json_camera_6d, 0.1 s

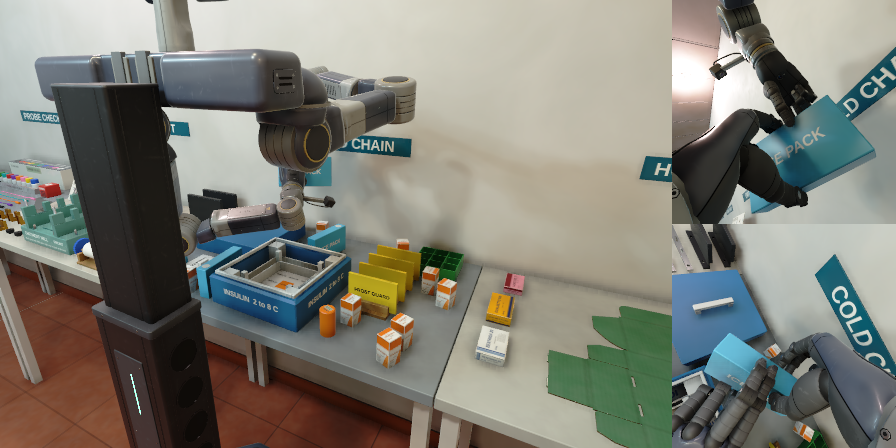R -80 -204 1209, 0 99 12, -7 -12 99, 32, tips 15 23 124, 24 70 126, 6 70 125, -10 40 66, -21 39 60. L -111 -162 1205, -4 -11 99, 1 99 11, 85, tips 14 4 125, 24 -97 126, 6 -95 126, -10 -43 56, -22 -42 51. Base. Camera 589, 0 -93 -36
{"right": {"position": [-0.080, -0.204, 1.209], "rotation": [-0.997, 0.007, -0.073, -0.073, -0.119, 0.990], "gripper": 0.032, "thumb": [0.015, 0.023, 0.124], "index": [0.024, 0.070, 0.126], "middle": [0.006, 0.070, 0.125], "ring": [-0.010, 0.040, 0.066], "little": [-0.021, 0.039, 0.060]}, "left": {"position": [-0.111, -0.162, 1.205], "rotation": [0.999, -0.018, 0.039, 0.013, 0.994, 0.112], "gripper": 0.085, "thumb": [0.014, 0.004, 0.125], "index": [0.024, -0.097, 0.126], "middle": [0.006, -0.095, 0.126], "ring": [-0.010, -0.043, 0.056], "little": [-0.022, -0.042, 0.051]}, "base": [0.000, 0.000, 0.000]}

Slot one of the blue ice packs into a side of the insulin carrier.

{"right": {"position": [-0.080, -0.204, 1.208], "rotation": [-0.997, 0.008, -0.073, -0.073, -0.119, 0.990], "gripper": 0.016, "thumb": [0.015, 0.022, 0.124], "index": [0.024, 0.069, 0.126], "middle": [0.006, 0.065, 0.125], "ring": [-0.011, 0.040, 0.066], "little": [-0.021, 0.039, 0.060]}, "left": {"position": [-0.111, -0.163, 1.205], "rotation": [0.999, -0.019, 0.039, 0.014, 0.993, 0.113], "gripper": 0.070, "thumb": [0.018, -0.041, 0.123], "index": [0.022, -0.078, 0.128], "middle": [0.006, -0.073, 0.123], "ring": [-0.010, -0.043, 0.056], "little": [-0.022, -0.042, 0.051]}, "base": [0.000, 0.000, 0.000]}
